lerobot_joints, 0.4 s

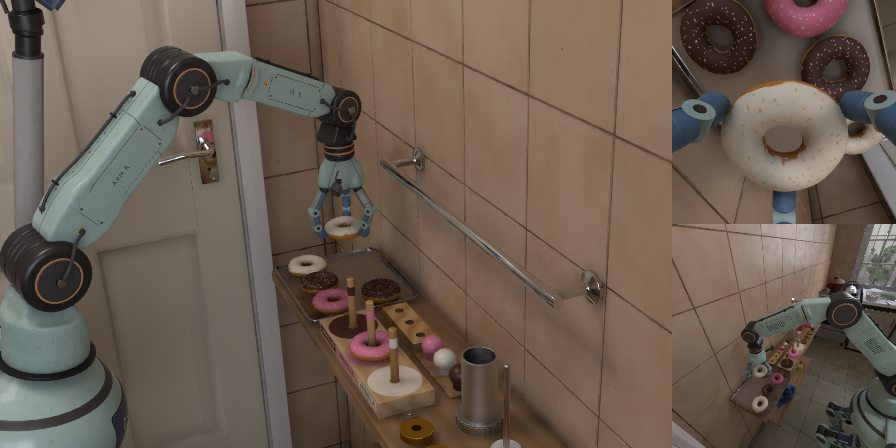R joints -27 31 76 -6 63 -105, 504 254 139, 0 -1 -100, -70 72 0, 80, tips 0 -47 146, 42 24 147, -41 24 147. Torso joints 189. Base. Camera 233 -1442 903, 14 90 -40, 98 -18 -7
{"j1.pos": -26.7, "j2.pos": 31.2, "j3.pos": 76.0, "j4.pos": -5.7, "j5.pos": 63.5, "j6.pos": -105.4, "grip.pos": 56, "thumb_x.pos": 0.0, "thumb_y.pos": -47.2, "thumb_z.pos": 146.3, "index_x.pos": 41.7, "index_y.pos": 24.2, "index_z.pos": 146.7, "middle_x.pos": -41.5, "middle_y.pos": 24.2, "middle_z.pos": 146.6, "t1.pos": 188.9, "forward.pos": 0.0, "left.pos": 0.0, "turn_left.pos": 0.0}

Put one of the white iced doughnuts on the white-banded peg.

{"j1.pos": -17.3, "j2.pos": 24.8, "j3.pos": 84.6, "j4.pos": -3.9, "j5.pos": 60.8, "j6.pos": -112.2, "grip.pos": 46, "thumb_x.pos": 0.0, "thumb_y.pos": -44.2, "thumb_z.pos": 145.9, "index_x.pos": 37.1, "index_y.pos": 21.4, "index_z.pos": 145.7, "middle_x.pos": -36.9, "middle_y.pos": 21.3, "middle_z.pos": 145.6, "t1.pos": 188.9, "forward.pos": 0.0, "left.pos": -0.2, "turn_left.pos": 0.0}
